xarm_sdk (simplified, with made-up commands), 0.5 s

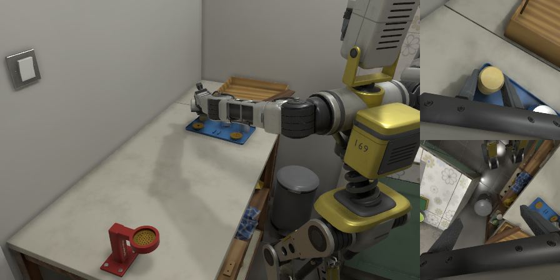R 284 -190 1272, 0 0 -100, 0 100 0, 110. L 732 202 842, 65 -31 -70, -43 -90 0, 41. Base. Camera -579 773 1533, 78 -36 -51, -41 -91 2
right.set_servo_cartesian([283.7, -189.8, 1271.8, -180.0, 0.0, 180.0])
right.set_gripper_position(850)
left.set_servo_cartesian([731.5, 201.9, 842.2, 179.7, -45.8, -25.3])
left.set_gripper_position(313)
base.move(0.0, 0.0, 0.0)

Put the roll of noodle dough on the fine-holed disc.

left.set_servo_cartesian([731.6, 202.3, 888.7, 179.8, -45.8, -25.3])
left.set_gripper_position(279)
base.move(-0.2, 0.0, 0.0)
